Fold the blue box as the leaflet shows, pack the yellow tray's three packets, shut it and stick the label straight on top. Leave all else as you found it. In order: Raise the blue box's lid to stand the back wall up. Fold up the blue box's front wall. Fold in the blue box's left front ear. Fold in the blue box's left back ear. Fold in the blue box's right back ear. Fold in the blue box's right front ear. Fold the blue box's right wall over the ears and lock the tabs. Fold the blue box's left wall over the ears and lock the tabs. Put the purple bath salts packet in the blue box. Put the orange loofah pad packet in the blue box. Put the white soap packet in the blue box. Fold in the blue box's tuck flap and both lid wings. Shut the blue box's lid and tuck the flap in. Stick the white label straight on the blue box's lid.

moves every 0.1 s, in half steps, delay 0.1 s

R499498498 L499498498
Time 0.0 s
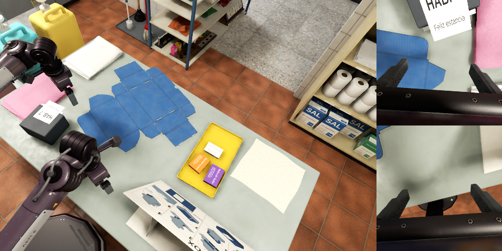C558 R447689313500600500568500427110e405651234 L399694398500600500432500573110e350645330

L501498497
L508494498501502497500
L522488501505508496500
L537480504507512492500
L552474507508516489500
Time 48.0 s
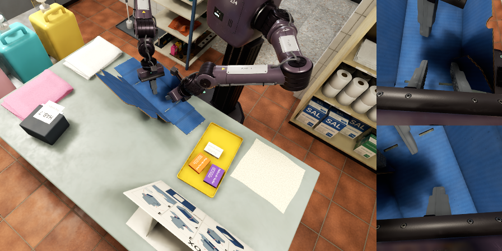C558 R482721428517592465411499454000e462638524 L501715423459582540571500571040e599632384

L503512521
hold
hold
L499504503
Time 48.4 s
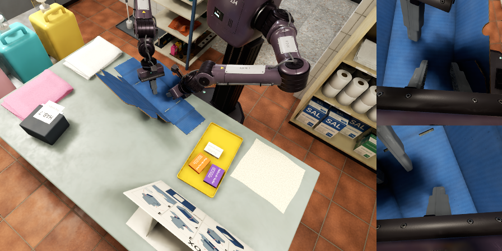C558 R482721428517592465411499454000e462638524 L502718428459582540571501571040e598633384

L501500497
L508480465
L515462429500500500486e534478502
L516470408
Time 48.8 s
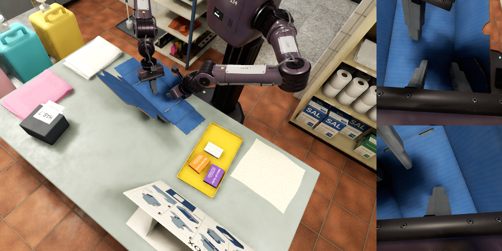C558 R482721428517592465411499454000e462638524 L502716425459582540571500571040e600633384

L516492404503498501470
L515506405505486506500
L515512409510472513470
L516512417514464520500
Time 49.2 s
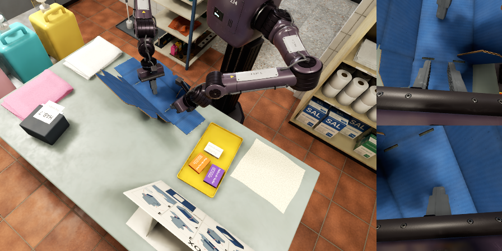C558 R482721428517592465411499454000e462638524 L506713404455580540567501574022e609632384

L514508422515462522493
L490508423512470516500
L458510425507480510500
L431514442e431504486
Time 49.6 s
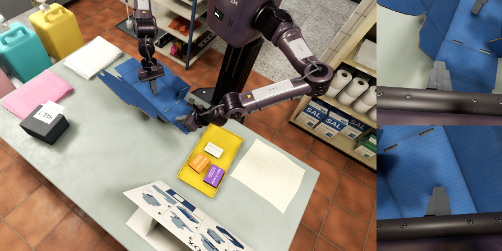C558 R482721428517592465411499454000e462638524 L508715386435568534546500589000e620639386

L422512466e417502488
L444502509e450502493
L477494544500498500500e491498500
L511490552
